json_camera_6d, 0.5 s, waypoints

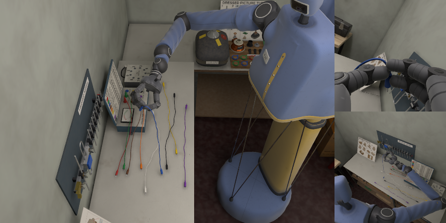R -115 -21 1563, -30 78 -55, -86 -47 -20, 0, tips 0 -13 160, 15 2 160, -15 10 160. Base. Camera 2503, -2 -64 -77
{"arm": {"position": [-0.115, -0.021, 1.563], "rotation": [0.411, -0.413, -0.813, -0.860, -0.471, -0.195], "gripper": 0.000, "thumb": [0.000, -0.013, 0.160], "index": [0.015, 0.002, 0.160], "middle": [-0.015, 0.010, 0.160]}, "base": [0.000, 0.000, 0.000]}

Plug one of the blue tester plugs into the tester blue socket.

{"arm": {"position": [-0.124, -0.042, 1.540], "rotation": [0.404, -0.400, -0.823, -0.856, -0.482, -0.186], "gripper": 0.000, "thumb": [0.000, 0.009, 0.144], "index": [0.015, -0.012, 0.150], "middle": [-0.015, -0.009, 0.149]}, "base": [0.000, 0.000, 0.000]}
